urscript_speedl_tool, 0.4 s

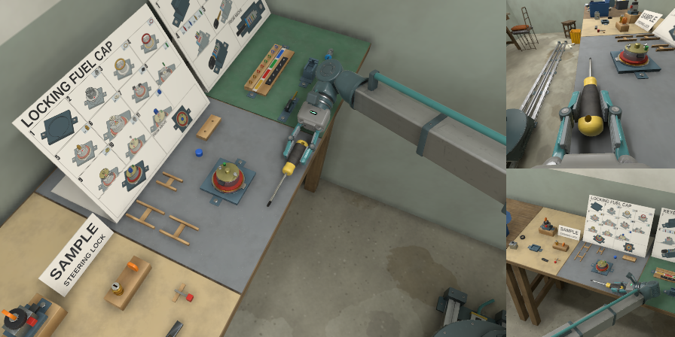R 112 810 618, -42 37 -82, -89 0 46, 32. Base. Camera 828, 1 81 58, 100 -1 0

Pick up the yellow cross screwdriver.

speedl(in_tool([0.036, 0.000, -0.015, 0.00, 0.00, 0.00]), a=5)
rq_move(203)
set_base([0.000, 0.000, 0.000])
